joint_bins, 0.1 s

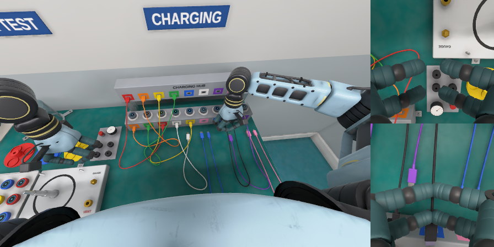R joints 85 57 -94 115 95 -93 -40, 370 -212 864, -25 -4 -97, -15 99 0, 0, tips 19 -5 108, 19 5 109, -19 5 108, -19 -6 109. L joints 102 92 -95 140 104 -102 -40, 268 303 945, -20 0 -98, 0 100 0, 14, tips 19 15 109, 19 -15 109, -19 -15 109, -19 15 109. Torso joints 645. Base. Head -6 57. Camera 122 -6 1331, 53 -5 -84, -10 -100 0

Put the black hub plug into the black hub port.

131 133 131 120 130 122 116 0 128 128 127 128 127 127 128 127 127 128 128 127 128 128 128 128 128 128 128 32 128 128 128 128 128 128 128 128 128 128 128 128 128 128 128 128 128 128
